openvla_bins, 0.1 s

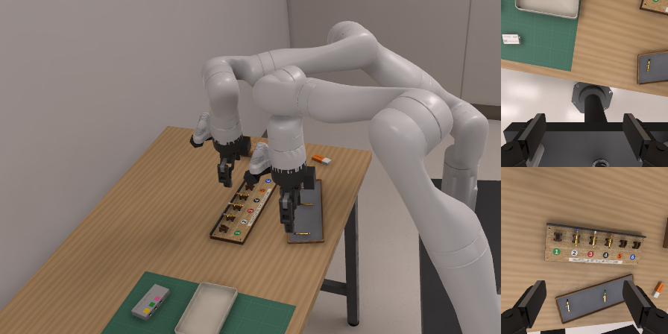R -48 7 1523, 7 63 77, 22 -76 61, 85. L 93 102 1284, 12 80 58, 20 -59 78, 85. Camera 1093, -12 -80 -58

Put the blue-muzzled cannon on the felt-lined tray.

124 135 138 121 132 128 255 128 128 128 128 128 128 255
